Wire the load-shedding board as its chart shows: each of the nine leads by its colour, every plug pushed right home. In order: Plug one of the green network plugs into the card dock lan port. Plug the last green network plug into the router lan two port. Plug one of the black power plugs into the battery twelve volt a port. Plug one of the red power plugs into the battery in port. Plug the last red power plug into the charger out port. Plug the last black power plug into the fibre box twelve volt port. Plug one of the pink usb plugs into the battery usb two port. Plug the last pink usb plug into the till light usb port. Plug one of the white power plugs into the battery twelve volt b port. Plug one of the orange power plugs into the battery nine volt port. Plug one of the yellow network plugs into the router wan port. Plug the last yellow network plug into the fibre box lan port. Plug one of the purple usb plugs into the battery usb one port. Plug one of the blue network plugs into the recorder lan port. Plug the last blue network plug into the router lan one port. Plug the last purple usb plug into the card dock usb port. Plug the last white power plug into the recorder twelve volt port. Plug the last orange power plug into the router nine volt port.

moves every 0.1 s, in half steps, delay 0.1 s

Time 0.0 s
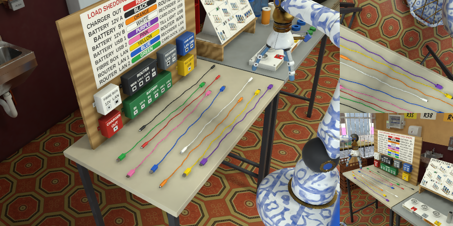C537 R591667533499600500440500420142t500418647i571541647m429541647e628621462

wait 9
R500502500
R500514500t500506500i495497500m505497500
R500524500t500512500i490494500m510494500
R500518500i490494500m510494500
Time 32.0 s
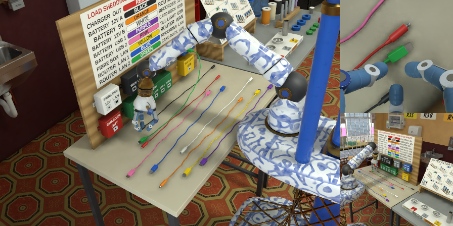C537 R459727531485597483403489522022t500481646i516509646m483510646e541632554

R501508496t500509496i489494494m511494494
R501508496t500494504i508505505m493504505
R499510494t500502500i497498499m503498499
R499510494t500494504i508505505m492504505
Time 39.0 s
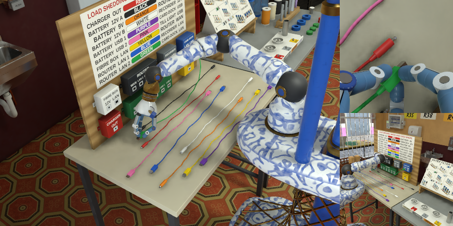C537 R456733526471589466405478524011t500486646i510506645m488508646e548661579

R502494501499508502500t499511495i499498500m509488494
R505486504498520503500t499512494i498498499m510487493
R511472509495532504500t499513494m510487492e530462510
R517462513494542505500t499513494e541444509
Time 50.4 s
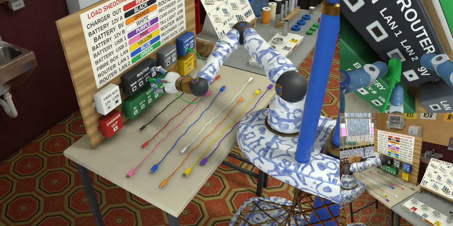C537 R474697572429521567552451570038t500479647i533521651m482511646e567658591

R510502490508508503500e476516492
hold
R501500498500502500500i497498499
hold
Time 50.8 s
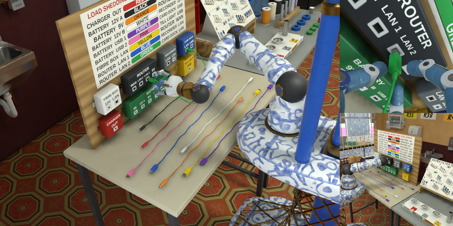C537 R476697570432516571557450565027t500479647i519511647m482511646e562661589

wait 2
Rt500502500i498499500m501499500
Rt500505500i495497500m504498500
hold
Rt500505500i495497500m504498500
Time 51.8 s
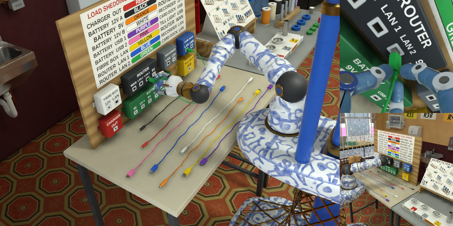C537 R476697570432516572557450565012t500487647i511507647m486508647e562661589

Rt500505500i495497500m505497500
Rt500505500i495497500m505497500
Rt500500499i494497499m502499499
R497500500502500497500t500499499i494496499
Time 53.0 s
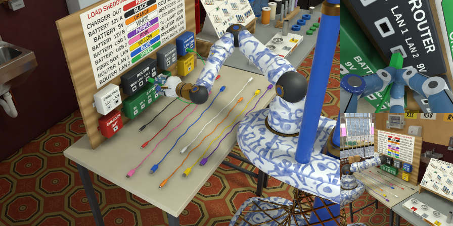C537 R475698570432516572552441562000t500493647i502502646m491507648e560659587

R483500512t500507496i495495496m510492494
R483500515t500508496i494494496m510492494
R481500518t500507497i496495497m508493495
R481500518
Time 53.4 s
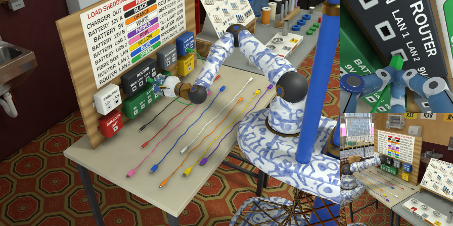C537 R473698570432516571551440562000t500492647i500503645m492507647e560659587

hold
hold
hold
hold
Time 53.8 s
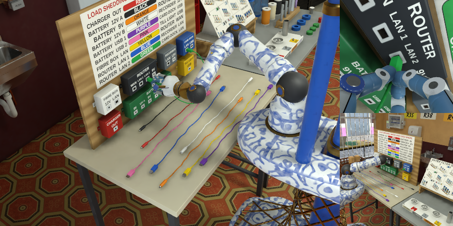C537 R472697571432516572551440562000t500491647i499502644m491508648e560659587

hold
hold
R490506513
R493504510t500505497i501497499m506494496
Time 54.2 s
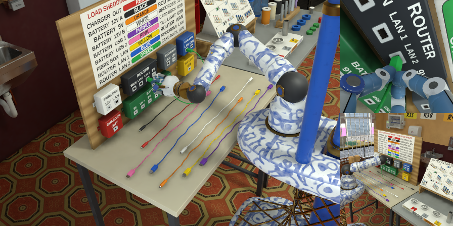C537 R472697571432516572551441562000t500491647i499502644m491508647e560659587

R497504508t500497499i510503502m499498498
R500504503t500489499i518507502m491502499
R507502498t500487500i519509503m489503500
R512500491t500488500i519510504m488503501
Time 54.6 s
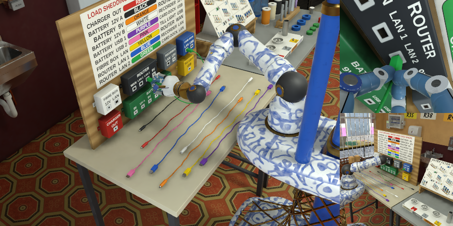C537 R473697571432516572552441562003t500488646i504503643m491508646e560659587

R521496486t500495500m494503500
R525490481500498500500i504502501m498501500
R518476486497492498500i499500500
R506462495492482494500
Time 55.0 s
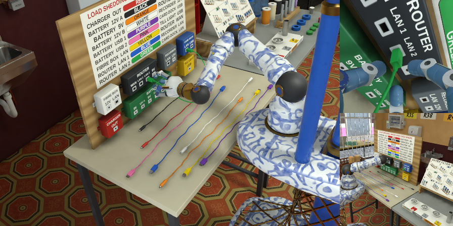C537 R477697568432516571551440562030t500477647i521512647m480511646e561658587

R493452502487470487500
R483448502484460485500i499499500
R487456490483454482500
R495470476485452481500
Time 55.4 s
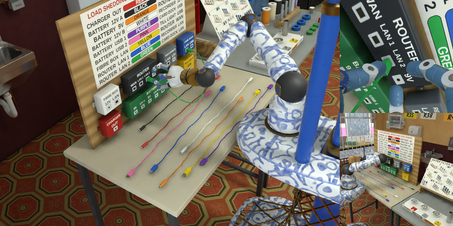C537 R475688567421528554532443576029t500478647i519511647m481511647e578649591

R505484464486452479500
R514496455487452477500
R520508447488452476500
R525516441491452476500
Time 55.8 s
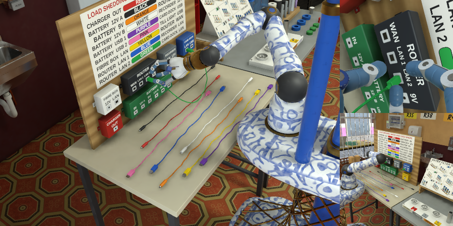C537 R476685559414546522495449586028t500478647i519511647m481511647e595644592

R527522438494452475500
R529524439495452474500
R528524443497456475500e503482490
R523524450497464480500
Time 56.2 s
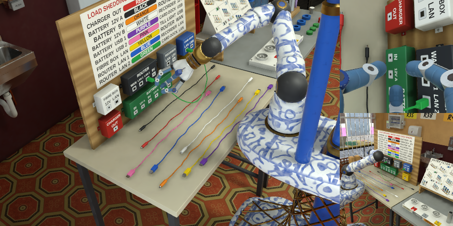C537 R482691545422562491457458580028t500478647i519511647m481511647e602636588

R519520462498474486500
R513514473499484492500
R508508486501492496500
hold
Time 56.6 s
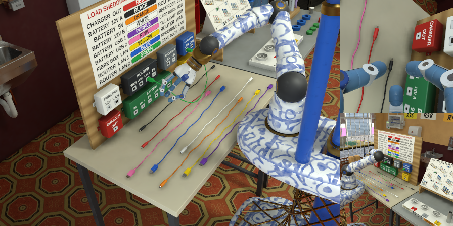C537 R487695536432570477438464570028t500478647i519511647m481511647e600638589

hold
hold
hold
R501500496498498499500
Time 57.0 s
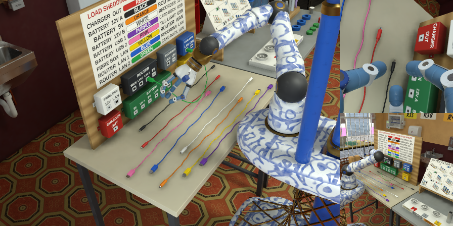C537 R487695535433571476437464569028t500478647i519511647m481511647e600638590

R503502487497496498500e496498499
R506506479495492496500e494494498
R509508472494488495500e494496498
R511508466489486494500e493500500
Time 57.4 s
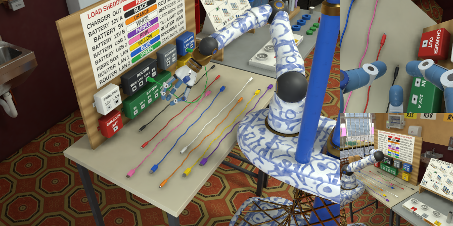C537 R488696532436571471433467567028t500478647i519511647m481511647e599638589

R510504460486484495500e490500500
R511502456485482496500e488498499
R511498450481480498500e487500500
R509494449478482499500e486502499
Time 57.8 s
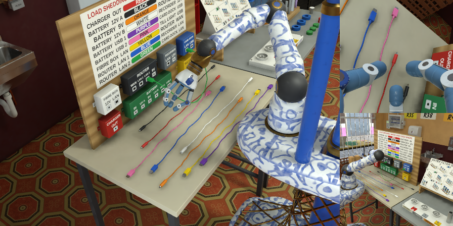C537 R491697522443570457425476561028t500478647i519511647m481511647e597637589

R505488448477484500500e483502499
R498482450476486505500e483502499
R491478456477488507500e481500498
R485476463476494509500e481500498
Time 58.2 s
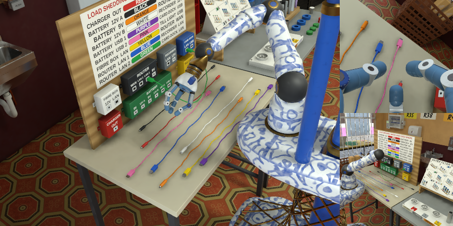C537 R491694510447560439418485556028t500478647i519511647m481511647e593636588

R478476473477500510500e481500498
R469480484480504510500e480500497
R462486494484510511500e481498495
R458492506487516510500e481498495
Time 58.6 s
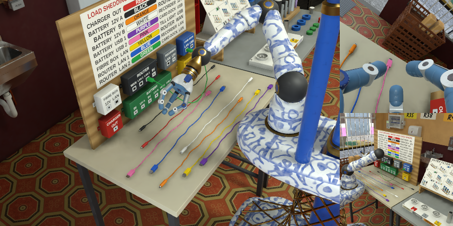C537 R486689505443546432420488558028t500478647i519511647m481511647e589635587

R457502517492520507500e481498495
R459514524499522502500e481498495
R463526529504522498500e482496494
R470536532509522494500
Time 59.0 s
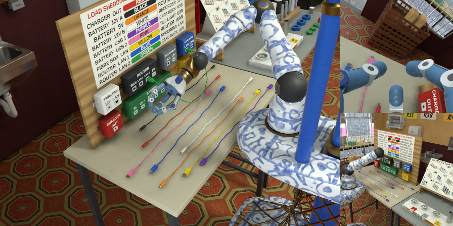C537 R476690509432541439430487570028t500478647i519511647m481511647e584634586

R479546537513520490500
R488552536514518485500e482494491
R498558532515514481500e483496492
R508560526515510477500e484494491
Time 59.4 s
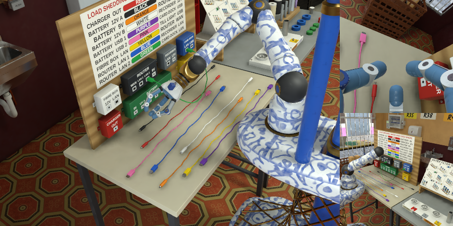C537 R472701518428552453439486578028t500478647i519511647m481511647e580633584

R513554525517506478500e486492489
R515542529523504477500e488484486
R515522539533500477500e493478482
R520502543539494475500e500472480
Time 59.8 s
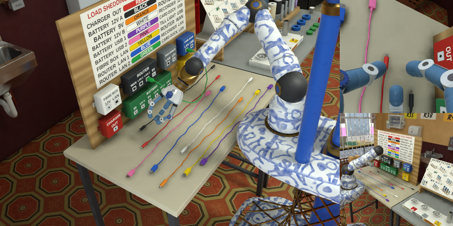C537 R475712525437570466440484578028t500478647i519511647m481511647e577632582

R526488535537490475500e501472478
R530482523529488475500e503474480
R533482513523486477500e502478481
R531482506517484481500e501482486
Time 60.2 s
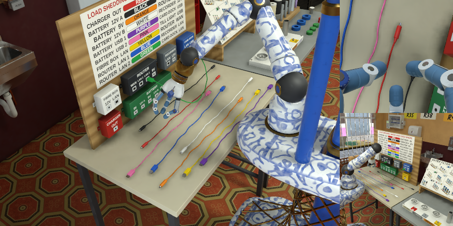C537 R481711532453586481431478568028t500478647i519511647m481511647e578626578

R526484502512486484500e501488488
R520488500508490486500e499492492
R514490498504494491500e499494494
hold
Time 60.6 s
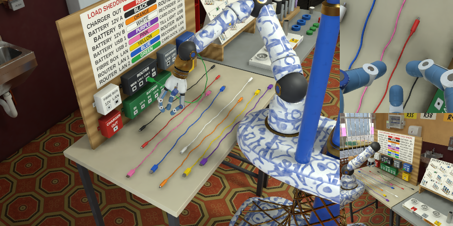C537 R487708532465592484422481560028t500478647i519511647m481511647e579623575

hold
hold
R496492502
R492486507
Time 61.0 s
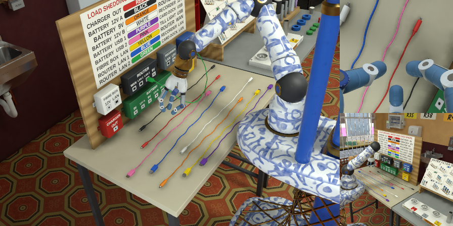C537 R487707532466593484422481559028t500478647i519511647m481511647e579623575

R481492515
R467506523
R453528532
R445548539
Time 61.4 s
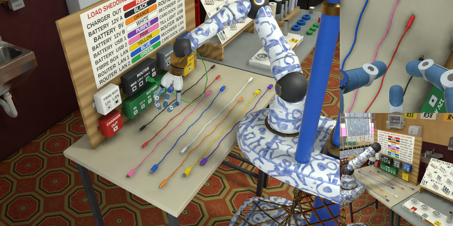C537 R482707536466593484422481559028t500478647i519511647m481511647e576625576

R441558541500500500500
R440560542
R443558542
R448552538
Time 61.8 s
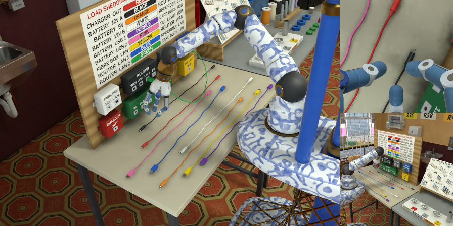C537 R469720545467593484421482559028t500478647i519511647m481511647e565637580

R461538528
R474522518
R488508509
hold
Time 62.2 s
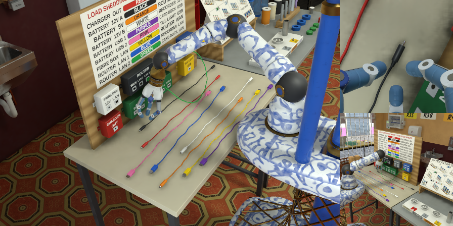C537 R462727551467593484421482559028t500478647i519511647m481511647e558646581

R500500500
hold
R498500499
R494502495500502500500
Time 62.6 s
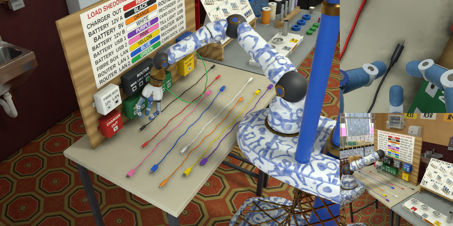C537 R461727551466593484422482559028t500478647i519511647m481511647e558646581

R486506492500504500500
R474514485500508500500
R466520479500512500500
R465524476500514500500
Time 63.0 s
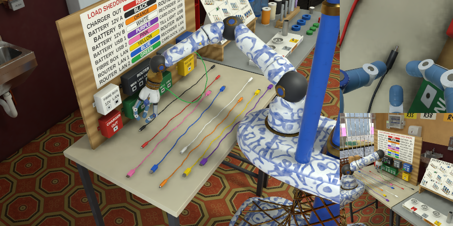C537 R457729548466593486424482563028t500478647i519511647m481511647e555647579

R469526478502514501500
R475524486502510501500
R487524490
R497518498
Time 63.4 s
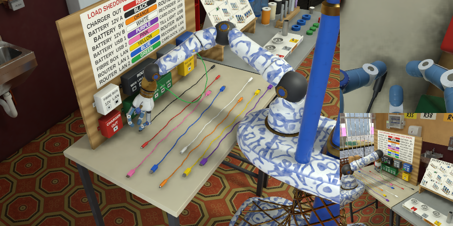C537 R451735544465593489430481569028t500478647i519511647m481511647e547649574

R500510500
R500506500
R500502500
hold
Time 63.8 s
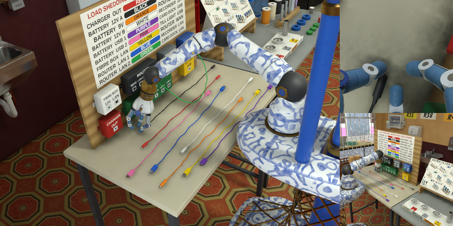C537 R451737544464593489430481569028t500478647i519511647m481511647e546651574

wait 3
R500502500
R500506500
R500508500
R500508500
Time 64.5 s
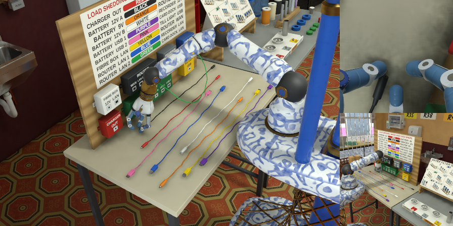C537 R451738544464593489430481569028t500478647i519511647m481511647e546651574

R500500500
hold
hold
hold
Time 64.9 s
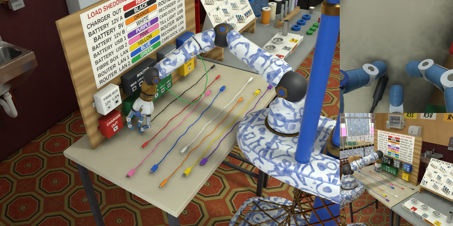C537 R450738544464593489430481569028t500478646i519511647m481511646e546651574

hold
hold
R504500498
R506500495
R510498493
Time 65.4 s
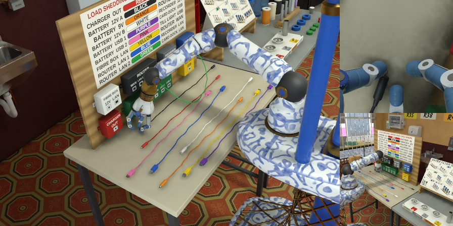C537 R451738544464593489430481569028t500478646i519511647m481511646e546651574

R514498491
R517500488
R517500488
R516496489
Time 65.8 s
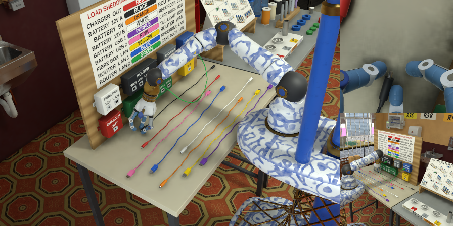C537 R454738542464593489430481569028t500478646i519511647m481511647e547649574

R513490493
R508482496
R506476499501494498500
R505472506504482495500
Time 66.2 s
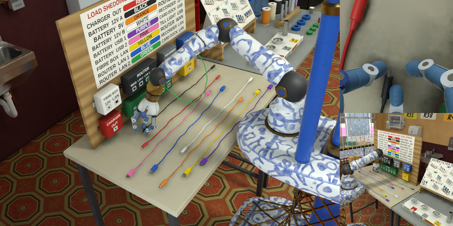C537 R456736540464593489430481569028t500478646i519511647m481511647e549646574

R507470513506468492500
R513472520507454488500
R516474522508446486500
R516478522510446487500
